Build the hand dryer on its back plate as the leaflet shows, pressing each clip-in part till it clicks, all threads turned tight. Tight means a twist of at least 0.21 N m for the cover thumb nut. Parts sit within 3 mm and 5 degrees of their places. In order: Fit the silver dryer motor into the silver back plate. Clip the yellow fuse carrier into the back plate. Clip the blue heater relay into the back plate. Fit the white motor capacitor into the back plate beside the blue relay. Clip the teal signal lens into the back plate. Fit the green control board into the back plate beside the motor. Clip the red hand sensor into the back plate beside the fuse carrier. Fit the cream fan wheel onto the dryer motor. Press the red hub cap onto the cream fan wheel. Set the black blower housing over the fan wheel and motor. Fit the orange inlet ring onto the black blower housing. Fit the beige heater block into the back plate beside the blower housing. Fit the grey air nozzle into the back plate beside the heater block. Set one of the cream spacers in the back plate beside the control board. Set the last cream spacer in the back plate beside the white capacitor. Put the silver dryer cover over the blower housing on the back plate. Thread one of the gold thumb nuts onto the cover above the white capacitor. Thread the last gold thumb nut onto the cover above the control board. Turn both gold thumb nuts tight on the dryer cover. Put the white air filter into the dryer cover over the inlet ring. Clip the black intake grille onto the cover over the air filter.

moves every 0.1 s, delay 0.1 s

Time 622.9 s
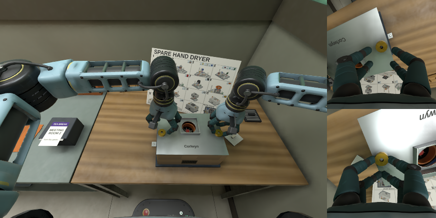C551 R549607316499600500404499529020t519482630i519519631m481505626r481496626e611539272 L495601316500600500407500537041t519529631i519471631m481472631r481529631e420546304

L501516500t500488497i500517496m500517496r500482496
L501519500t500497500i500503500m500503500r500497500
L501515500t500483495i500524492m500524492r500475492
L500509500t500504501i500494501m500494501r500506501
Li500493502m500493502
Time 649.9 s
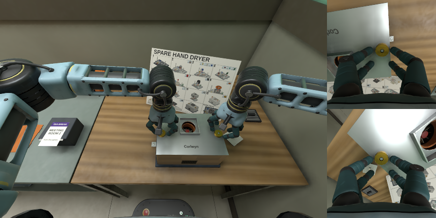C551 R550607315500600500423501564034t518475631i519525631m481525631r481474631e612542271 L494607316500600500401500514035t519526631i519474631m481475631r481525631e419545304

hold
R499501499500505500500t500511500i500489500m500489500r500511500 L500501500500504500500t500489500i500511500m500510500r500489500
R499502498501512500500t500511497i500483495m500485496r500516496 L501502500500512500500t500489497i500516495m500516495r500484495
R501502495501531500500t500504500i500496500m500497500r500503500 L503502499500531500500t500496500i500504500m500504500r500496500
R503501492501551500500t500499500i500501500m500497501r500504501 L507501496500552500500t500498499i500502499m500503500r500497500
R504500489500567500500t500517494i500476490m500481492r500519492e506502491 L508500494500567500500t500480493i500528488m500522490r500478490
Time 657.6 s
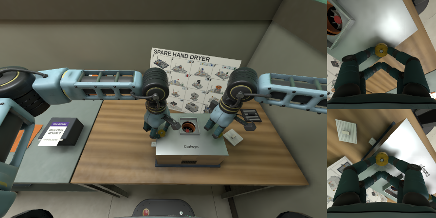C551 R544608315499600499428499431020t518483629i519519631m481505626r481496626e609541275 L490608315500600500431500428020t519518630i519482631m481496626r481504626e414549302

R501499500501517500500 L501500501500517500500
R502499501500524500500e499497500 L502500501500524500500
R503499501500527500500 L503499501500527500500
R503499501500528499500 L503499501500528500500
R503499501500527499500 L503500501500527500500
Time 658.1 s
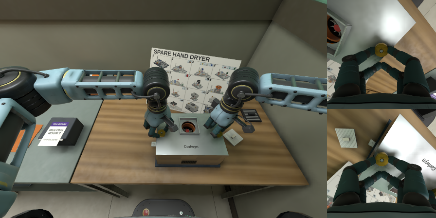C551 R545608315499600500413499450021t517483629i519520631m481505626r481496626e609540275 L490608316500600501416500447020t521518630i519481631m481496626r481504626e415549303

R502499501500520500500 L503500500500520500500t497462476i499553447
L501500499500512500500
R500499500501506500500
hold
hold
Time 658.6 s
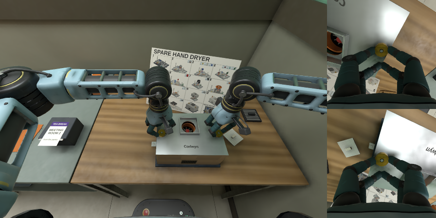C551 R546608316499600500405499469021t516483629i519520631m481505626r481496626e610540274 L491608316500600501407500464021t521518630i519481631m481496626r481504626e416549303

hold
Rt502522490i499465481m500477484r500523484
Rt501500500i500499500m500499500r500499500
Rt500498500i500502500m500502500r500498500
Rt500496500i500504500m500504500r500496500
Rt500490500i500508499m500514502r500485502
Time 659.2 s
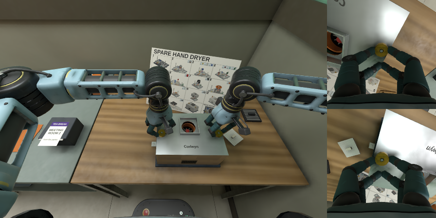C551 R546608316499600500405499470027t517480630i519523631m481508627r481493627e610540274 L491608316500600501407500464020t521518630i519481631m481496626r481504626e416549303

Rt501488500i500509499m500517503r500483503
Rt502494501i500505500m500516504r500483504
Ri500501500m500511502r500489502
Rm500507502r500493502
R499499499
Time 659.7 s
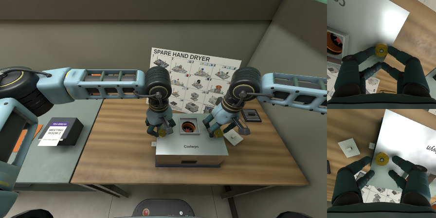C551 R546608316499600500405499470043t518471631i519530631m481526630r481474630e610540274 L491608316500600501407500464020t521518630i519481631m481496626r481504626e416549303

hold
Rm500502500 Li501552446
R499494499r500499500
R499487499500500499500
R499481498
R499478498
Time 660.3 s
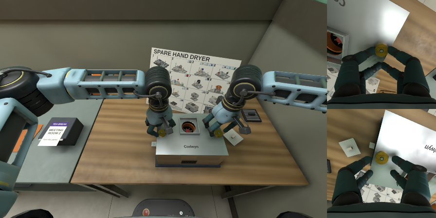C551 R546605316500600500405500470042t519471631i519530631m481529631r481471631e609539274 L491608316500600501407500464020t521518630i519481631m481496626r481504626e416549303

R499482498
hold
hold
hold
hold
